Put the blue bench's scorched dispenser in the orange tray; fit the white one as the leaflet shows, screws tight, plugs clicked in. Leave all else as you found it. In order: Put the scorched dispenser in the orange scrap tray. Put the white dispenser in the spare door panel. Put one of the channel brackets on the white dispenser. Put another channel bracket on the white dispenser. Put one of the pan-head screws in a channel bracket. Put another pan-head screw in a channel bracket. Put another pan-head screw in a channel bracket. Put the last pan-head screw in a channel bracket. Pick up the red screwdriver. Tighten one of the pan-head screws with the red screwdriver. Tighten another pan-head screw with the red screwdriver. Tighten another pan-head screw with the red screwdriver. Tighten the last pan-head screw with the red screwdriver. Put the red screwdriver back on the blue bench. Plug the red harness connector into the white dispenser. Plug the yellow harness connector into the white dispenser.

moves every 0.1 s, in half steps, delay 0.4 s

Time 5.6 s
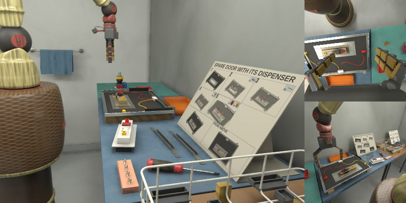C514 R445528573500600500484500599132e384401511

R498496498
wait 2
Re500510500
Re498516498
R496496497e497520495
Re495520495
R498494498e495524495
Re495528495
Re493530495
Re493532493
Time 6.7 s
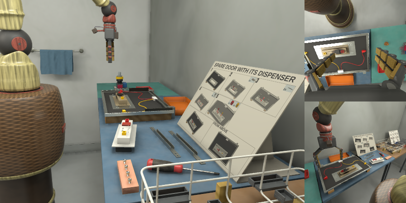C514 R445528573500600500484500599132e383403510

Re493532495
Re495532495
Re495532495
Re497532495
Re496532497
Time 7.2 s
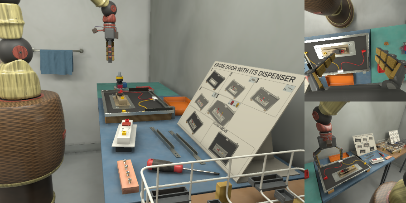C514 R445528573500600500484500599132e380410507

Re496532497
R498498498e496532497
Re496532497
Re496532497
Re498532498
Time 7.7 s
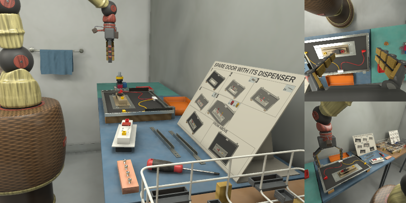C514 R445528573500600500484500599132e377417505

Re498530500
Re498530498
Re500530500
R498498498e500530500
Re500530500
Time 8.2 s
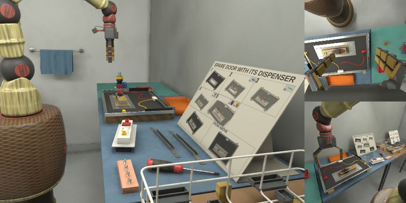C514 R445528573500600500484500599132e375425503

Re500530500
Re500530500
R498498498e500530500
Re500526500
R498498498e502518502
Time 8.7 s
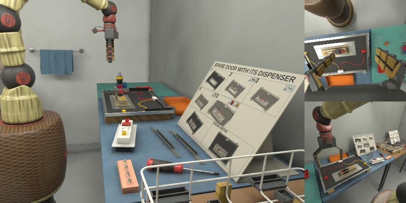C514 R445528573500600500484500599132e374433501

hold
hold
hold
Re504502503
hold
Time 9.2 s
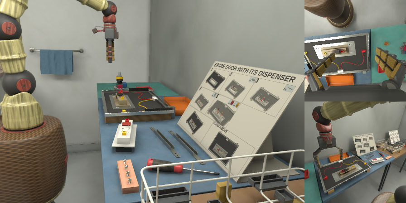C514 R445528573500600500484500599132e373439500

hold
R507510483500520500460
R517524465500540500460
R525540446500560500460
R531544437500572498500
R533550433500580498460
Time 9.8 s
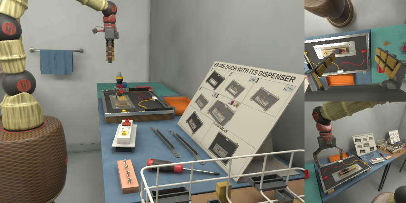C514 R445528573500600500484500599132e373439500

R533550433500580498460
R533552433500580500460
R533550433500580500460
R534550431498580498465
R533548433498578498500
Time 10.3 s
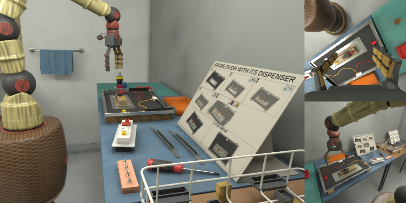C514 R452538561500600500536500593115e373440498

R527540444498566498500
R521530457498550500500
R511516476498528498500
hold
hold
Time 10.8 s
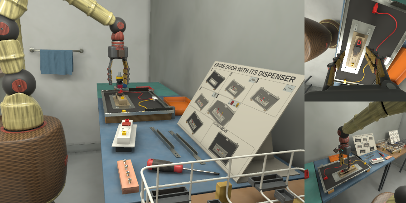C514 R461552544500600501588500547069e377441497

hold
hold
hold
hold
hold
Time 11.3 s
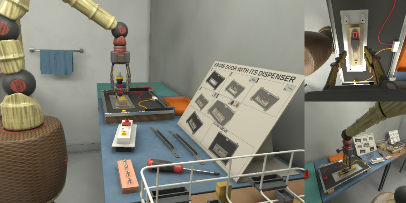C514 R464557539500600500597500524062e379442497

R497494495
hold
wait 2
R500522500
R500546500502502500500
R498558500
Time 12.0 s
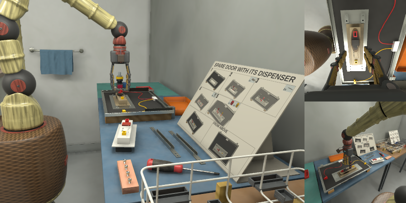C514 R464556538501600500597500525062e379442497

R498546498
R496526497500500500500
hold
hold
hold
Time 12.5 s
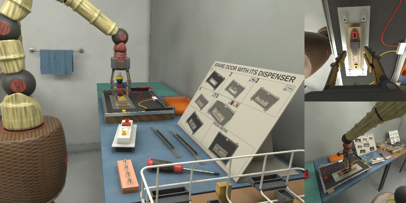C514 R464565539500600500597500524062e382443499

R498498498500500500468
hold
hold
hold
hold
hold
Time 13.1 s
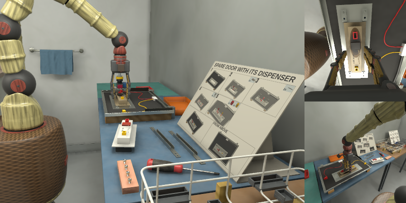C514 R464568539500600500597500524062e384444500

hold
hold
hold
hold
hold
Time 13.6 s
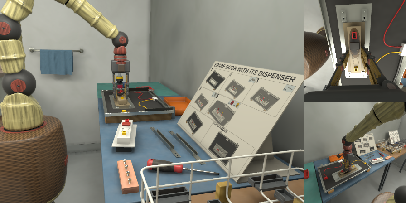C514 R464568539500600500597500524040e384444500

hold
R496488497
R496470497
R508450500
R526434501
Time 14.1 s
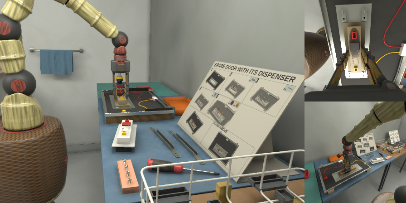C514 R464568539500600500597500524040e384444500

R556432505
R582436508500502500500
R600450511500504500500
R608462511
R610476511500504498500
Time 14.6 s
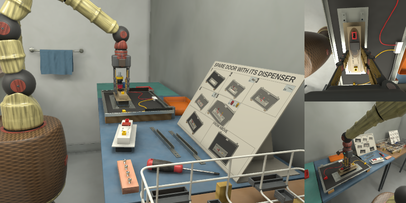C514 R466560539500600500597500524040e382443499

R610486509
R610494511
R612496512501502496500
R612504512501504496500
R610512511500504498500
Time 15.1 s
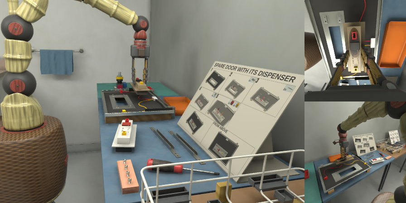C514 R491548542499600500598501521040e399447504

R606528510500504498500
R602542510
R588548509
R568540507500502498500
R542524504
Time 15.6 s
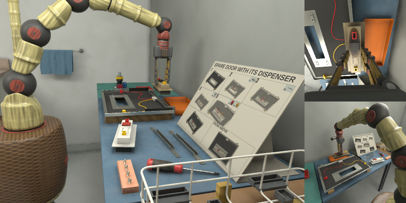C514 R520549546499600500598501519040e423459511

R516508499
hold
R496494497
hold
hold
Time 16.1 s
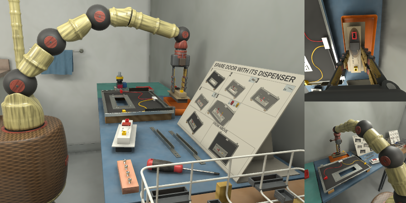C514 R541560548499600500599501517040e442476515

hold
R515510499500502498500
R527526499
R523544498
R509548498
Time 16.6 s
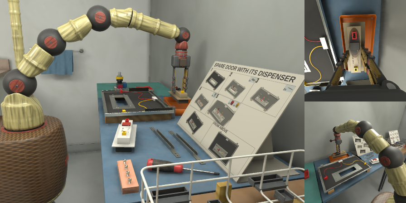C514 R541560548500600500599500517040e442476515

R498536498
R494518497
R496506497
hold
hold
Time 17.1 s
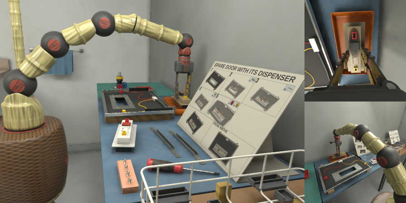C514 R546569548500600500599500516040e446482516

R498500498500500500522
hold
hold
hold
hold
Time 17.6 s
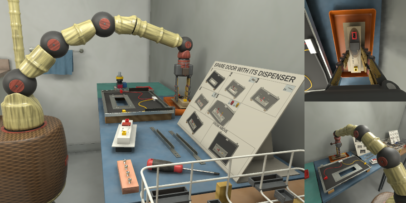C514 R546571548500600500599500516040e447482516

hold
hold
hold
R498492498
R498474498
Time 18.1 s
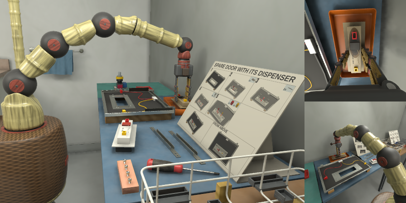C514 R546572548500600500599500516048e447483516

R498452498
R496438497
R496442497
R498462498
R498484498
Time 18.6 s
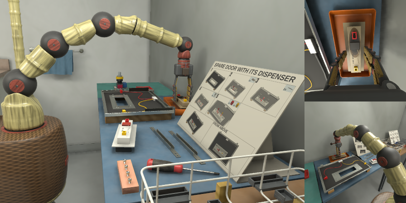C514 R546570548500600500599500516062e447482516

R498498498
hold
R495496495
R483496474
R469496451500502500500
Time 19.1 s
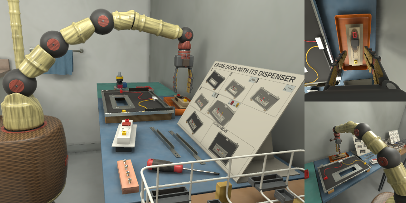C514 R546560548500600500599500516062e445480516

R456496424
R446496410500504500500
R441498403
R441498403500502500500
R441498403500502500500
